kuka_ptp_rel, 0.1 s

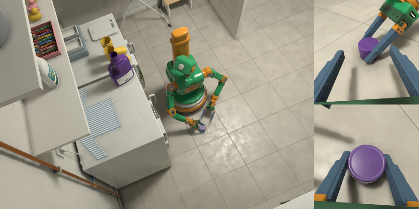R joints 55 26 -112 72 -142 4 30, 401 -2 21, 35 61 -71, 85 -52 -2, 57. L joints 11 48 -72 93 -120 -20 -25, 344 52 80, 64 -69 -32, -73 -68 0, 80. Torso joints 91. Camera 1146 -491 2366, -45 6 -89, 37 92 -12

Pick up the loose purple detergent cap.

R: PTP_REL {A1 0.11, A2 -0.01, A3 -0.26, A4 -0.16, A5 0.15, A6 -0.25, A7 0.03}
R: GRIP(53.4)
